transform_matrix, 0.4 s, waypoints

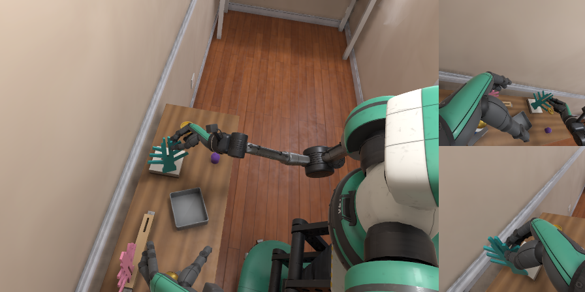R 584 -170 209, 74 39 -55, 46 -89 0, 1, tips 15 38 124, 24 53 126, 6 54 125, -10 40 59, -20 38 54. L 444 197 377, 10 -89 -45, -98 -18 13, 96, tips 15 12 123, 21 -106 124, 4 -106 125, -13 -107 122, -28 -104 102. Camera 367 397 1016, 8 -60 -80, -97 -24 9
right matrix: 0.486 0.462 0.741 0.584 0.251 -0.887 0.388 -0.170 0.837 -0.002 -0.547 0.209; gripper: 0.001; thumb: 0.015 0.038 0.124; index: 0.024 0.053 0.126; middle: 0.006 0.054 0.125; ring: -0.010 0.040 0.059; little: -0.020 0.038 0.054
left matrix: 0.190 -0.977 0.101 0.444 -0.427 -0.175 -0.887 0.197 0.884 0.126 -0.450 0.377; gripper: 0.096; thumb: 0.015 0.012 0.123; index: 0.021 -0.106 0.124; middle: 0.004 -0.106 0.125; ring: -0.013 -0.107 0.122; little: -0.028 -0.104 0.102

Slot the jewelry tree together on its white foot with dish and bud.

right matrix: 0.538 0.200 0.819 0.601 0.107 -0.980 0.169 -0.210 0.836 -0.004 -0.549 0.207; gripper: 0.000; thumb: 0.017 0.053 0.118; index: 0.022 0.045 0.123; middle: 0.006 0.047 0.122
